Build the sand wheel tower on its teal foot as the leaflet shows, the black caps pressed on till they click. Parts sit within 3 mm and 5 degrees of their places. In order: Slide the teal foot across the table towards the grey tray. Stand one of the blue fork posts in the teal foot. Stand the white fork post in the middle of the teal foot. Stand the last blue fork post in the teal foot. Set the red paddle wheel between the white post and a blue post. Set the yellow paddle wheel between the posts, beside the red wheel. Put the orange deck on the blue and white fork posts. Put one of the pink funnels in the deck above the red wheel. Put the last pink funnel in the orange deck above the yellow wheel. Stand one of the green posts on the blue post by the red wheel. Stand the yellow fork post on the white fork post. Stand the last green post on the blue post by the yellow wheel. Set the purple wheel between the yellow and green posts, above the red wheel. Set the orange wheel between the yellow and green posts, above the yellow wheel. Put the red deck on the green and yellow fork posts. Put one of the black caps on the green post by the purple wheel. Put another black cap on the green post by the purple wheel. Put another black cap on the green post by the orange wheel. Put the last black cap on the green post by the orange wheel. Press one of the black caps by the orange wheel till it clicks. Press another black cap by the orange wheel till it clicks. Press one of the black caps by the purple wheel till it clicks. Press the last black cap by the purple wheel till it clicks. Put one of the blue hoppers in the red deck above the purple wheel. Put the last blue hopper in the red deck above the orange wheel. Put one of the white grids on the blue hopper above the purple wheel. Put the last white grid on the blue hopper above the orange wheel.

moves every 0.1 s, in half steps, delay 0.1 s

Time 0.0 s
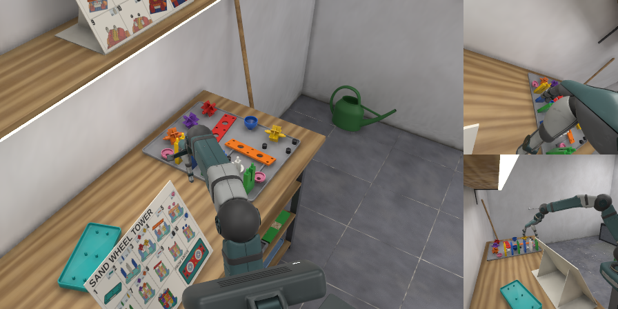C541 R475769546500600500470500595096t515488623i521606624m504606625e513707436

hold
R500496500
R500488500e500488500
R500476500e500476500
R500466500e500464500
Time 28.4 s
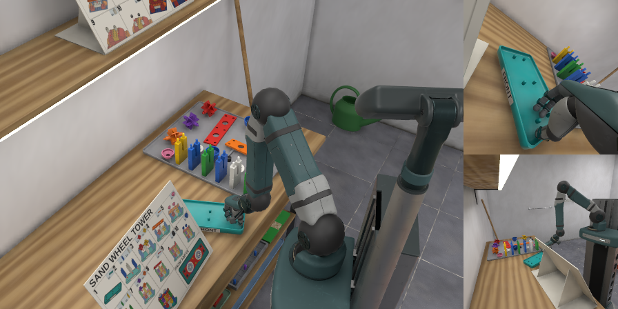C541 R514822536499600501450499587022t496524623i523562626m504561626e534681510

R502480496t517511500i498495498m500498499
R494462500498500500500t518515499i498493498m500497499
R474460516496504504500t512507500i500501500m500501500
R455470535494506506500t505501501i500503501m500502501
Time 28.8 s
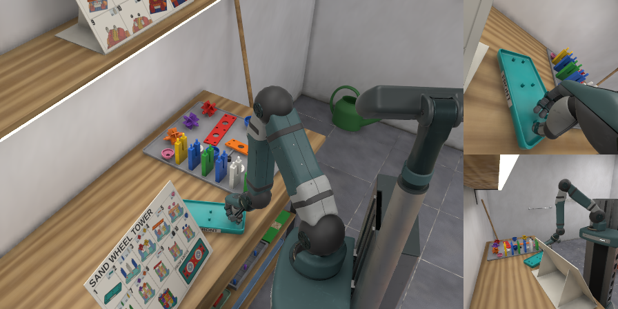C541 R513816536499600500450500587008t512535623i521557624m504558624e535676505

R433482549490508508500
R419488555488510510500
R411490556488512512500
R409490552488512512500
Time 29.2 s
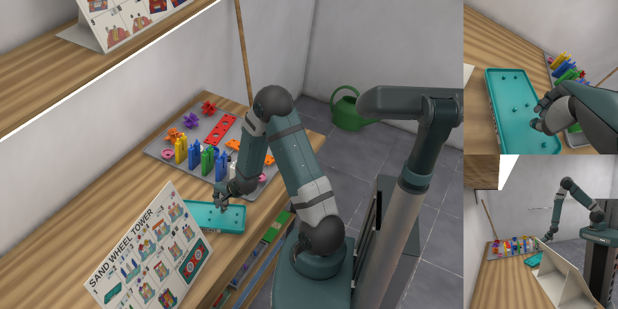C541 R501813545494600494455503589012t515533624i521560625m504561625e533675504

R411490547490512510500
R417492541490510510500
R434494529494508508500
R456496519496504504500
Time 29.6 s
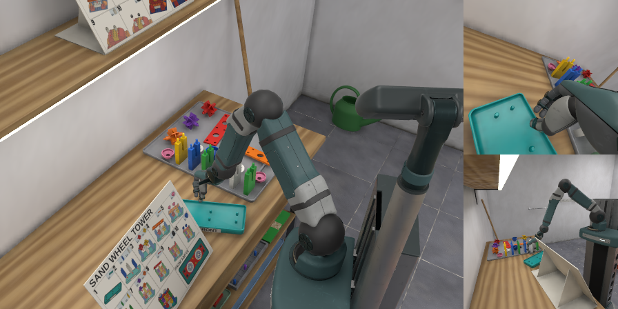C541 R480811556485598486463508593012t515533624i521560625m504561626e527681505

R480498508498502502500
hold
hold
hold
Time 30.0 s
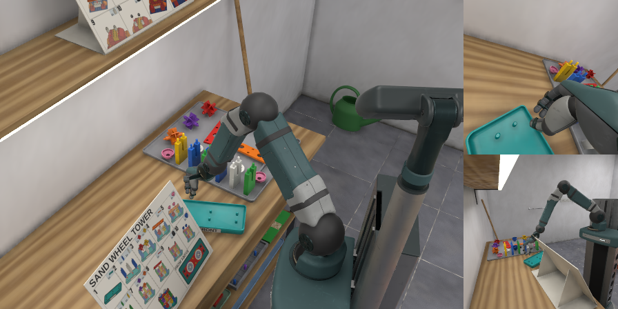C541 R476811558484597485464509593012t515533624i521560625m504561626e526682505

Rt506502500i500506501m500501500
Rt530515496i502530501m500517505
Rt546532483i504559491m499547504
Rt543547467i504565479m500577486
Rt518553457i503548476m501570475
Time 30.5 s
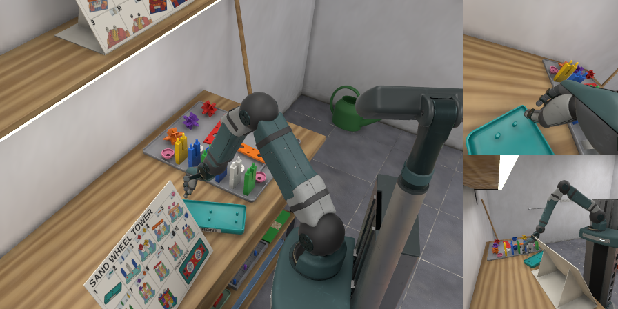C541 R476811558483597485464508593025t544546621i523590627m504580631e526681505

Rt497542464i502525482
Rt490523481i501510491m501514488
Ri499501499m500503496
Rt497493506i493477517m499477513
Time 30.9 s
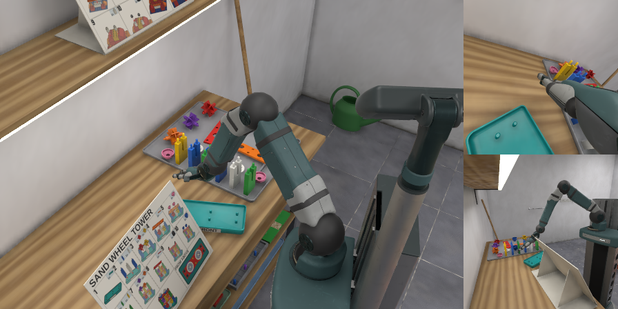C541 R476811558483597485464508593029t562600576i526639602m505649607e526681505

Rt493478512i491444527m499425513
Rt482464511i493420520m501404483
Rt470455500i497435507m503424457
Rt472463495i500464498
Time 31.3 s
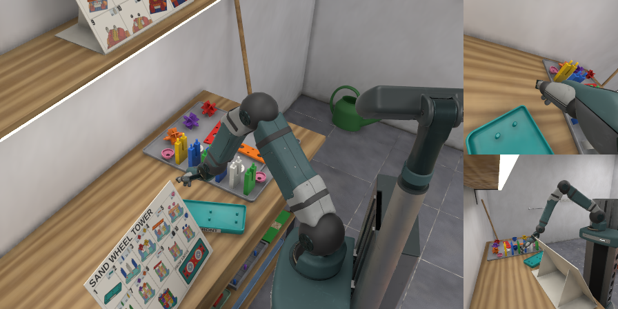C541 R476811558483597485464508593000t546576588i516575629m504561609e526681505

Rt481476493m501492481
Rt492491498i500496499m500498493
Rt496497497m500500494
R490510498500498500500t498498498i500495498
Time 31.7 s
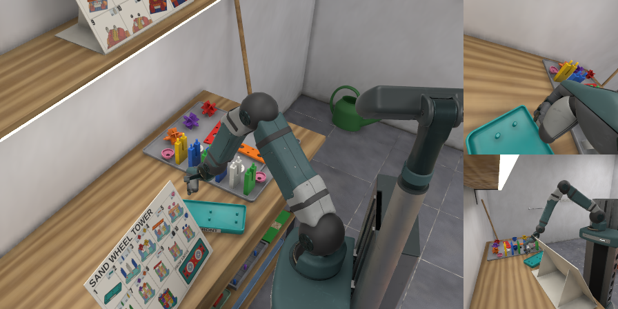C541 R476811558483597485464508593000t523546582i517552626m506543578e526681505

R478524494500494500500i500497499
R472538492500494500500t499499499i500497499
R478546492500494500500
R488540500502494498500i500499500
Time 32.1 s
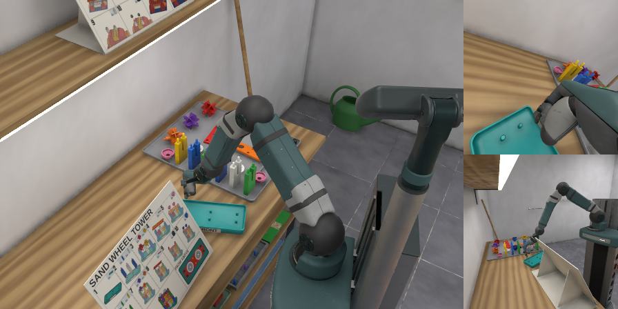C541 R471816556484598484461508592000t521544580i517548625m506544574e521687507

R498526510504494496500
R506510522506492496500
R510504528508490494500
R511500532508490492500
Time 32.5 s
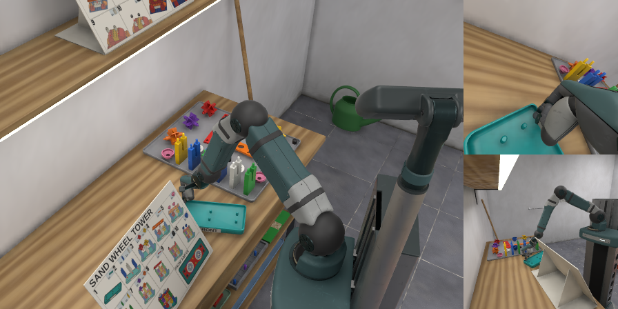C541 R472821559488598487456507590000t521544580i518544623m506544574e520691510

R513498536508490492500i499504502
R517496540508490492500
R517496538510490492500
R517498536510490494500i498509504
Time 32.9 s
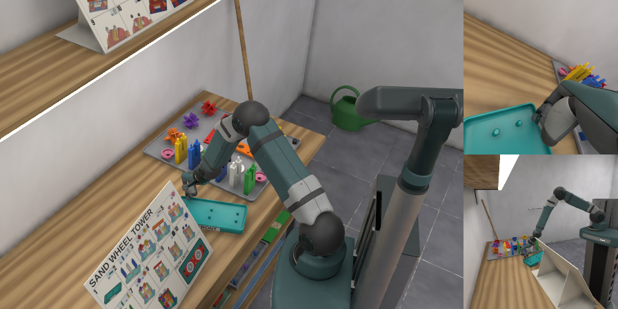C541 R474822565495599491450505586000t521544580i519539621m506544574e522692512

R519498536510490492500i498511504
R519498534510490492500
R519496534510490492500i498515505
R519498532508490494500i498514504
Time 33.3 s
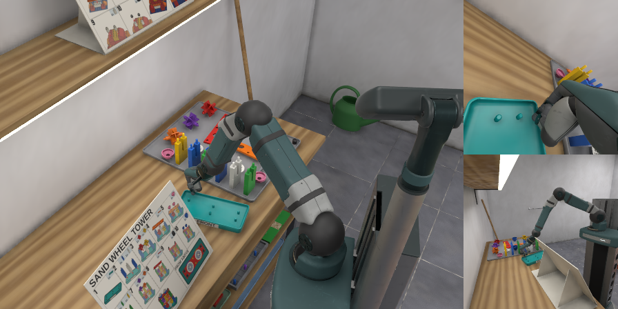C541 R478822571501600497443503582000t521543581i518542623m506544574e524693514

R519498532508490494500
R518498530508490494500
R518498530508490494500i498511503
R516492518508492494500i497512503
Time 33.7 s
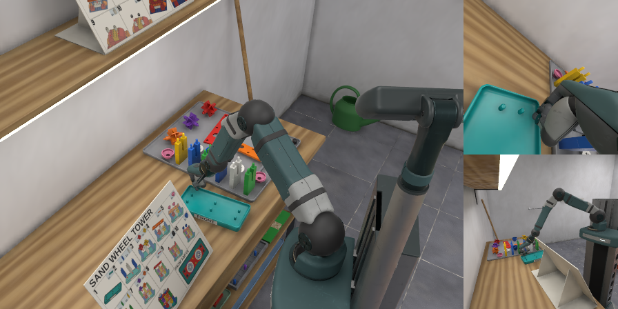C541 R481822576506600502438502579000t521544580i518545624m506544574e525694515

R508480502504494498500
R504460484i497512503
R506440472500500502500i498510502
R507438468i500499500
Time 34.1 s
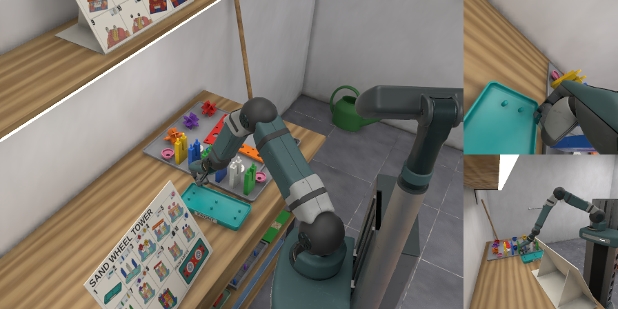C541 R483816576507600506435500576000t521544580i516554626m506544574e528687512

R508450476498502502500i501494498
R504470486i501494498
R502486492i501496499
hold
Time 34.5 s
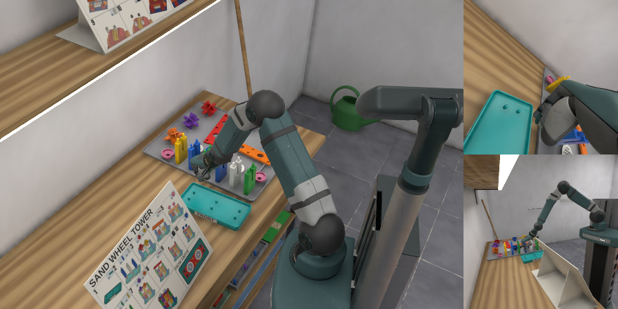C541 R484807571506600505436500577000t521544580i517549625m506544574e530681508

Ri500498500
R500500500i500499500
hold
hold
R500496500
